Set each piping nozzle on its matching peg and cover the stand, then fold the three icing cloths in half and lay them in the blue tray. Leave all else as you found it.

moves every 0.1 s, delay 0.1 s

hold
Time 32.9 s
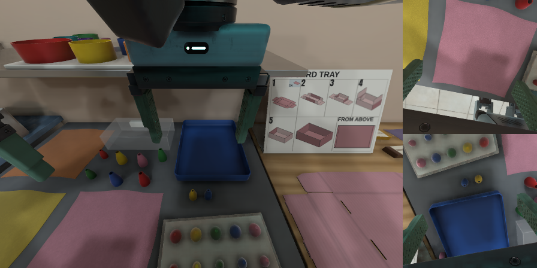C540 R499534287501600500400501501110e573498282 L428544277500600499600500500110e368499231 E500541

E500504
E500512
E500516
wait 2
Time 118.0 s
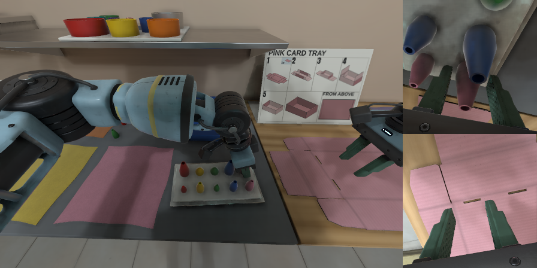C544 R593573296499600500502500600038e641532237 L533592305534594501496500600043e437532299 E502544

L500480500
L499472501
L497471501500499501500
L496478502500495501500
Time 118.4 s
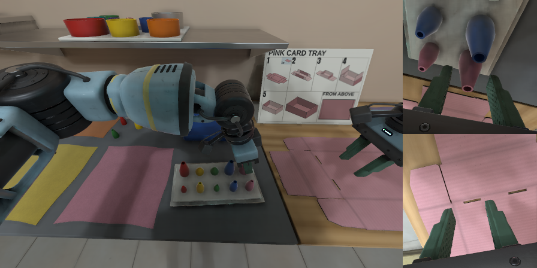C544 R593573296499600500502500600038e641532237 L533583305534594502496500600043e437526298 E502544

L494489505500490500500
L489495509500487500500
L485496513500486500500
L481497516500485500500
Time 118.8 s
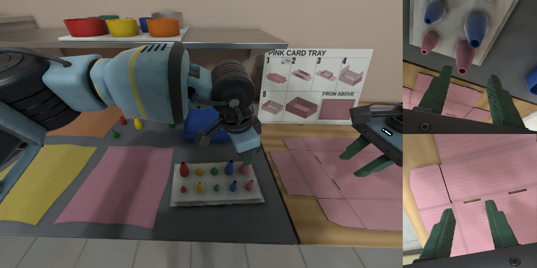C544 R593574296499600500502500600038e641532237 L529578308532594507480500598043e433523297 E502544

L478498518500485500500
L476498521500485500500
L474498523500485500500e481494496
L473498524500485500500e480493495
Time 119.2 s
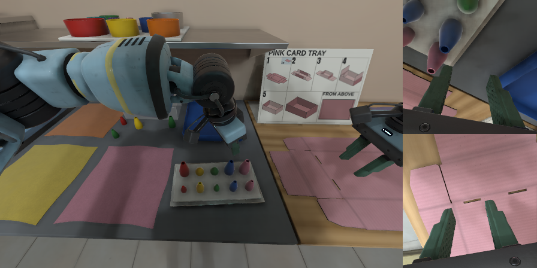C544 R593573296499600500502500600038e641532237 L519577317530594514458500591043e425521296 E502544

L472498525500485500500
L472499525500485500500
L472499524500485500500
L474499522500485500500
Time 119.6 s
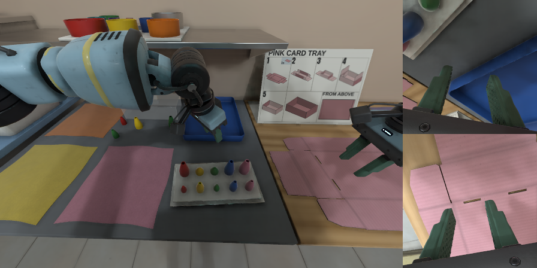C544 R593574296499600500502500600038e641532237 L507576327526594521438500579043e417520294 E502544

L475500521500484500500
L476501519500484500500
L477502519501485501500
L477503520501485501500
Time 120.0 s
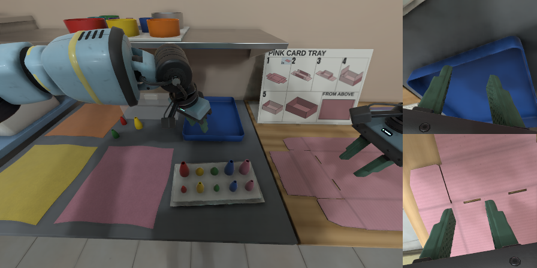C544 R593574296499600500502500600038e641532237 L496576337521594527421500562043e412520293 E502544

L477504519500485500500
L476505519500485500500
L476506519500485500500
L477507518500485500500e495500498
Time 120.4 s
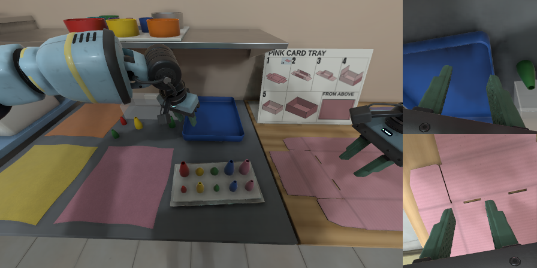C544 R593574296499600500502500600038e641532237 L486578345514594531409499542043e409521292 E502544

L476508518500485500500e495500498
L476508519500485500500
L476509518500485500500
L479509516500486500500
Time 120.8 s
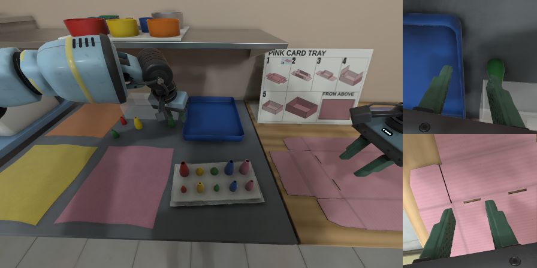C544 R593573296499600500502500600038e641532237 L475582354506594533402499520043e407522292 E502544

L482507514500488500500
L486506511500492500500
L490504508501494500500
L495502504
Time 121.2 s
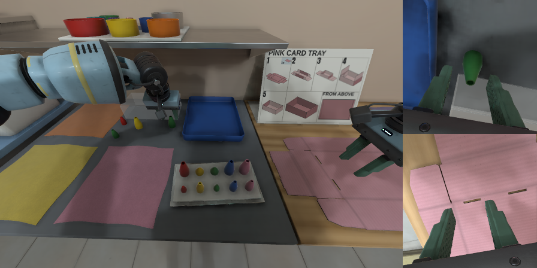C544 R593574296499600500502500600038e641532237 L468585359501594534400500504043e407524292 E502544

hold
hold
L501503501500500501503
L501506502
